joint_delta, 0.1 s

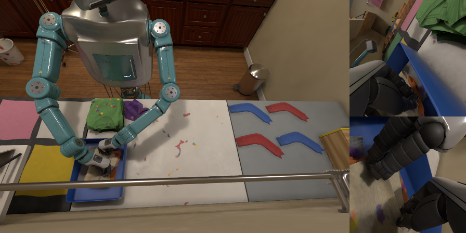R joints 79 10 -91 44 100 -33 -76, 672 -45 30, 50 -8 -86, 4 100 -7, 0, tips 15 37 126, 21 51 126, 4 50 127. L joints 70 14 -81 66 90 -38 -56, 563 -40 28, 27 -13 -95, -1 99 -14, 0, tips 11 -41 124, 21 -48 125, 4 -51 125. Torso joints 298. Base. Camera 782 239 905, -44 10 -89, 4 100 9

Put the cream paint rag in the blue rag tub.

R498498503493503498493500t504539480i496474486m501485492 L498499500497501499499500t509464481i497522488m501513493
